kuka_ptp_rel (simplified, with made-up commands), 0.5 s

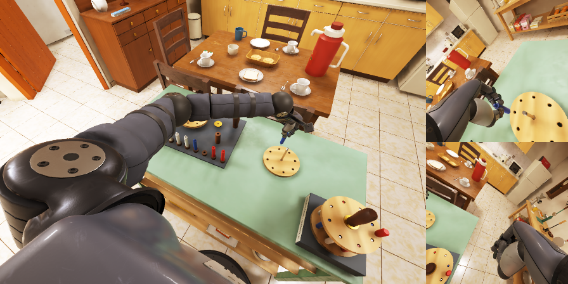R joints -25 131 31 114 94 -50 53, 531 -276 405, 0 0 -100, 100 0 0, 0, tips 21 44 80, 18 48 125, 6 44 75, -10 40 66, -23 39 60. L joints 61 29 -71 79 43 -58 37, 656 109 118, -1 0 -100, -96 28 1, 5, tips 16 -37 123, 24 -56 125, 5 -59 125, -10 -43 56, -22 -41 51. Torso joints 829. Base. Head 39 52. Camera 109 46 672, 47 38 -79, 63 -78 0

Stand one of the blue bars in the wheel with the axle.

R: PTP_REL {A1 -0.10, A2 -0.09, A3 -0.03, A4 -0.14, A5 0.03, A6 0.05, A7 -0.19}
L: PTP_REL {A1 -1.98, A2 -1.94, A3 -0.49, A4 -4.25, A5 -0.85, A6 3.59, A7 -1.31}
L: GRIP(0.0)
L: SET_thumb({thumb_x -1.5, thumb_y 5.5, thumb_z 2.7})
L: SET_index({index_x -0.5, index_y -2.0, index_z 0.1})
L: SET_middle({middle_x 0.6, middle_y -1.2, middle_z 1.2})
